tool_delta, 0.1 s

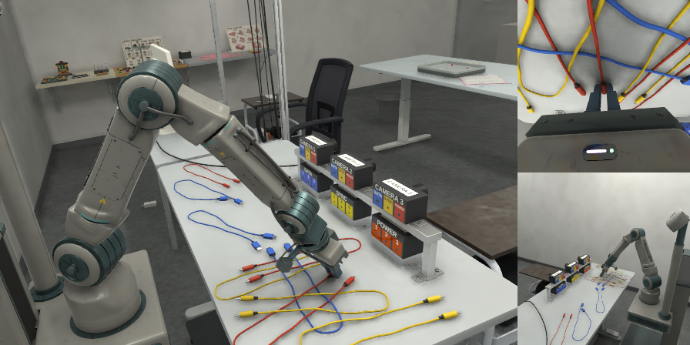R 121 594 763, 36 89 29, -64 0 77, 10. Base. Camera 609, -4 40 92, 100 9 0

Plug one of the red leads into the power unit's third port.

R500498500500500500490
